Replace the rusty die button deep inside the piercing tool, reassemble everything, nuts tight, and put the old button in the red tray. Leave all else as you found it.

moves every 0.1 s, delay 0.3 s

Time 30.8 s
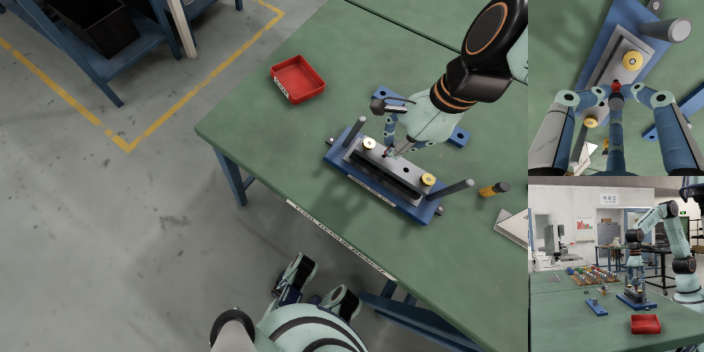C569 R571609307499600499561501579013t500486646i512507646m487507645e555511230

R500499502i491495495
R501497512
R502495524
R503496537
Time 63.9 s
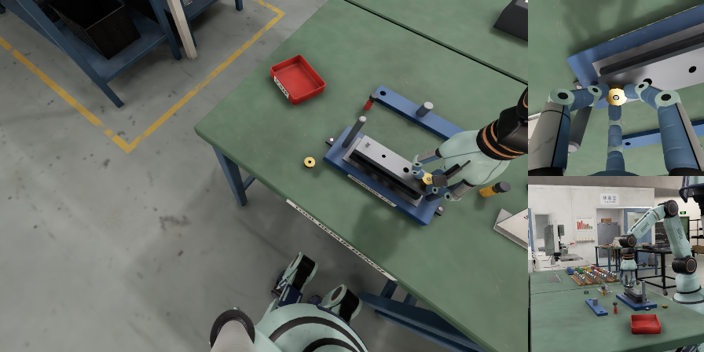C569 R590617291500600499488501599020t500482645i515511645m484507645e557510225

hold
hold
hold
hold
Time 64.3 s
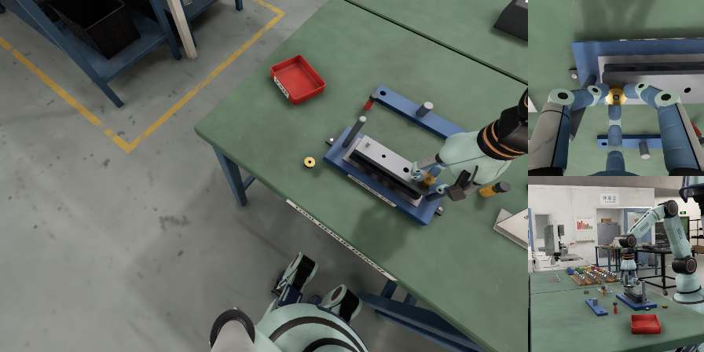C569 R590617291500600499466501594020t500482645i515510645m484507645e557510225

R500498500
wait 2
Rt500513493i484489490m518493490
Rt500500501i499500500m501500500
Rt500498500i502501500m498501500
Rt500498500i502501500m498501500
Rt500499499
hold
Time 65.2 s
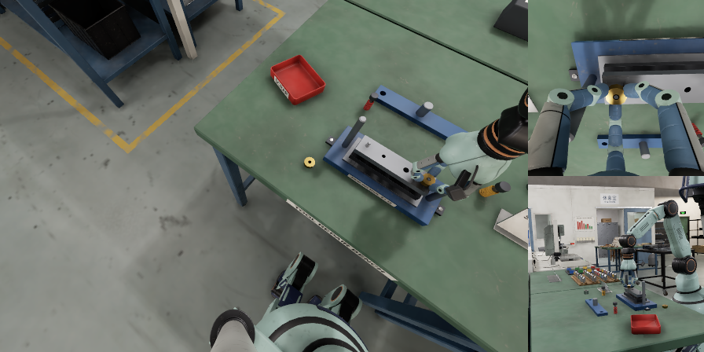C569 R590617292500600499466501594021t500481645i516510645m484508645e557510225

R500500500500511500500
R500500500500532500500
R494500505500539500500
R483500514500529500500
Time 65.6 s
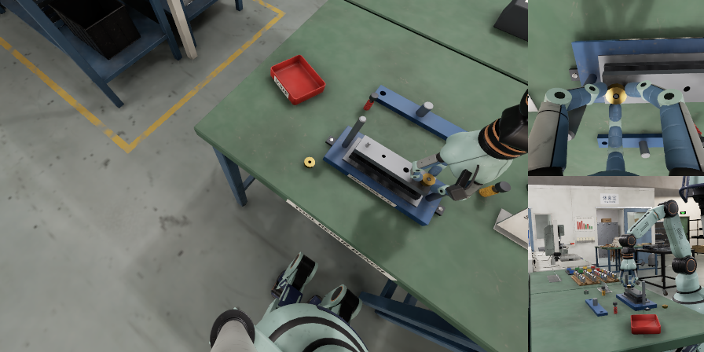C569 R590617292500600499472501596026t500478645i518511645m482509645e557509225

R492500516500515500500
R520500512
R533500495t500504499
R529500474501499499500t500513496
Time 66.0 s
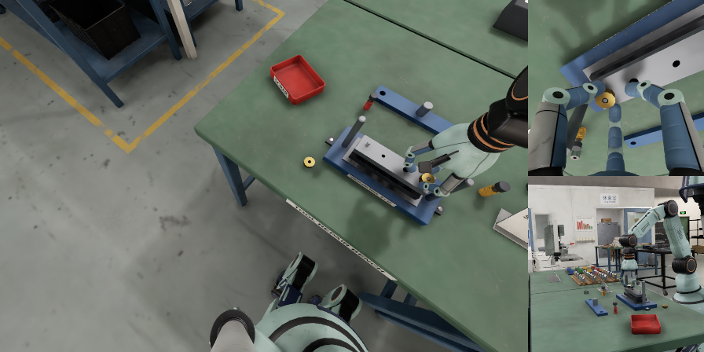C569 R586617295500600499513502599028t500476646i518511645m481510646e557510226

R501501469t500515495
R470500478t500504499i500497500m499501500
R464500498t500500501i502487499
R478500523t500497501i501482498
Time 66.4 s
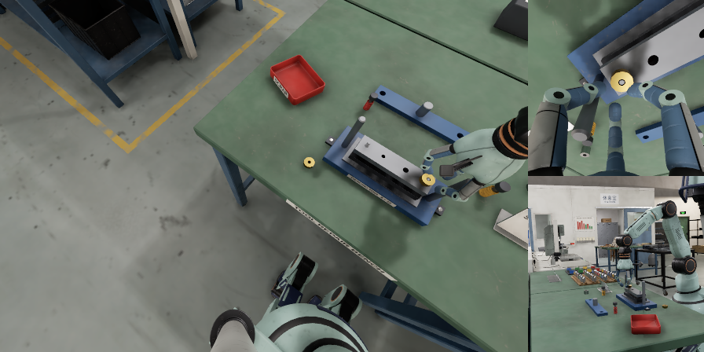C569 R595617290499600499516501599029t500479645i518519646m482509645e558510226

R502501534i500495499m507500498
R525501525i500499500m516504497
R532500499i500502501m511502498
R527501474t500513497m503502500
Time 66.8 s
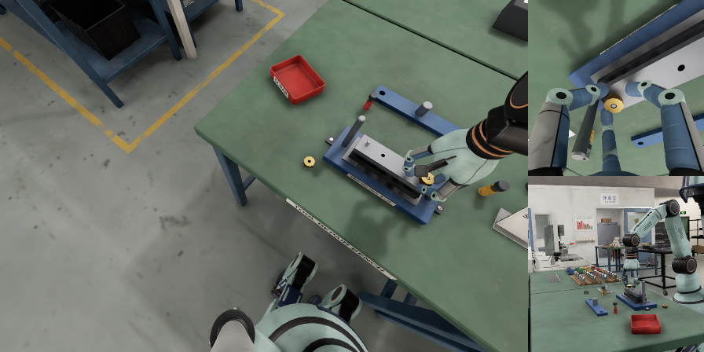C569 R586616295500600498516502599032t500478645i519510645m473508647e557510226

R502502469t500515496
R471500478t500504499m499501501
R464501499t500500501i501487499m499500500
R478500524t500497501i500482498m499500500
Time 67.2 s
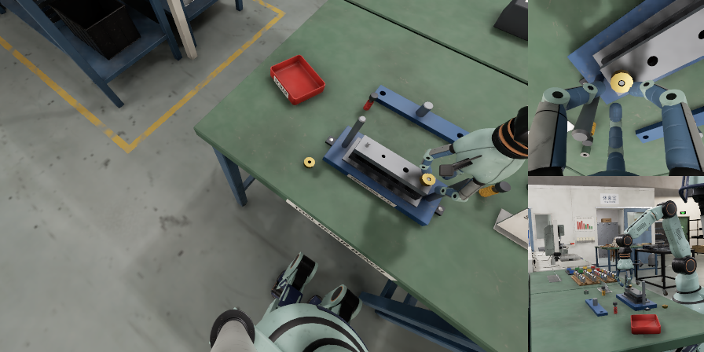C569 R594616289500600499516501599032t500479645i517525646m482510645e556509223

R502500534i499495499m507500498
R525501526i500499500m516504498
R532501499m511502498
R527501474t500513497m503501500
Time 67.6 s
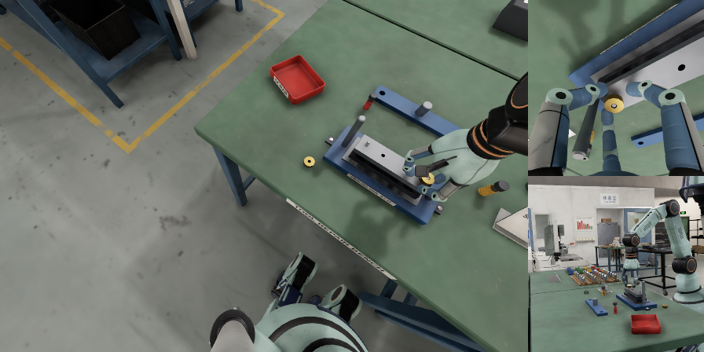C569 R586616294500600499516501599035t500479645i519511645m467506647e555509224

R501501469t500514496
R471500478t500504499m498500500
R463501498t500499500
R477500524i500482498
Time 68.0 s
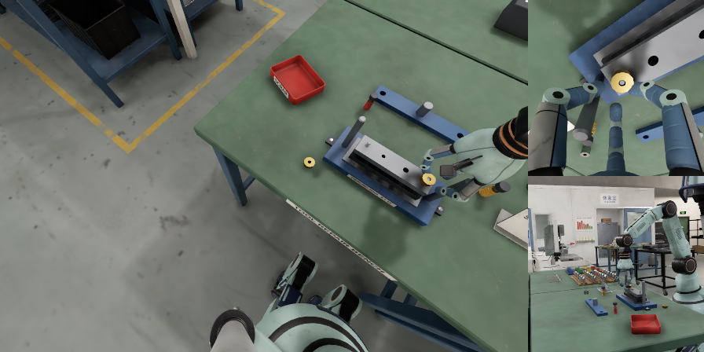C569 R595616290499600499516501599031t500478646i519520646m482510645e558510226

R502500535i499495499m506501499
R526501525i500499500m516505499
R532500499i500501500m511503498
R527500474t500512497m504501499
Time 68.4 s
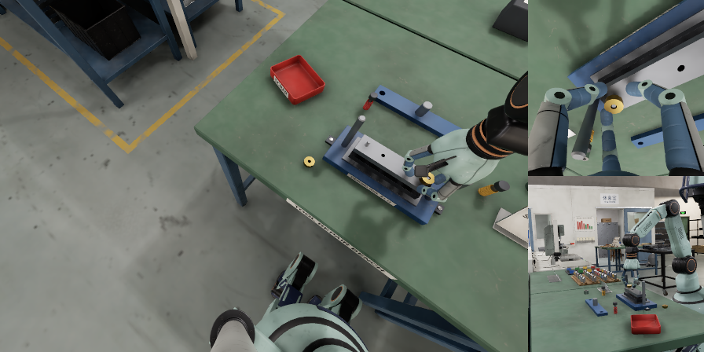C569 R585616294500600499516501599036t500478645i519511645m466506647e555509224

R501502469t500513497i500501500m500501500
R470501479t500504500
R463501499t500500501i501489500
R476500523i500483499
